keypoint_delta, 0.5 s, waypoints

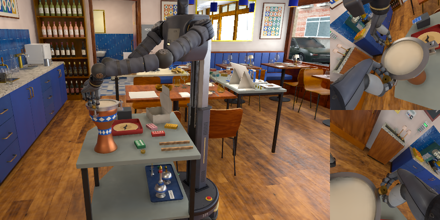R -429 371 1432, 0 100 0, -100 0 2, 16, tips 5 31 123, 25 63 125, 6 62 124, -10 40 60, -21 40 54. L -367 371 1262, 0 100 0, 69 0 -73, 17, tips 23 -31 124, 23 -65 125, 4 -61 124, -10 -40 61, -21 -40 55. Base. Camera 666, 0 30 95, 100 0 0

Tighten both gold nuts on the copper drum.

R501498499512500499487500502t504494500i499506500m500506500r500500501l500500501 L501499502505500491493500508t499504499i500496500m501493500r500500502l500501501 B500500500
